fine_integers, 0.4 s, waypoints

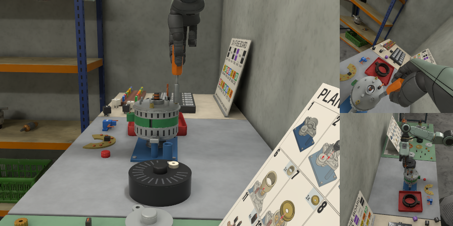R 653 -205 256, 1 0 -100, 47 88 1, 23, tips 19 35 149, 31 78 150, 9 77 150, -14 48 79. Base. Camera 238 -950 323, 45 86 -25, 89 -46 2
65266,-20492,25578,7528,30427,60,2260,1949,3540,14873,3131,7760,15041,852,7660,15013,-1352,4832,7948,0,0,0

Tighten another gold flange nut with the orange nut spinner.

65173,-20460,25620,13926,28178,19,482,2068,5005,14425,2996,6916,14836,739,6869,14704,-1352,4832,7548,11,0,2
